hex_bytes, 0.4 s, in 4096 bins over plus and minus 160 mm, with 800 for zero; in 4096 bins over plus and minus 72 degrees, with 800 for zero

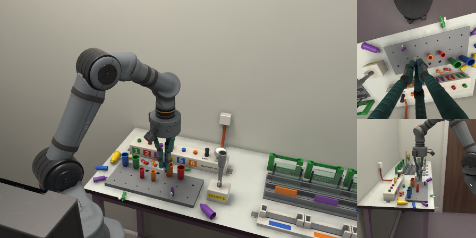R -30 712 916, 0 100 0, -98 0 -19, 12. Base. Camera 1641, 1 50 87, 100 -2 0

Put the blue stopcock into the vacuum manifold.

3A54FE76E800800800FFF800800800
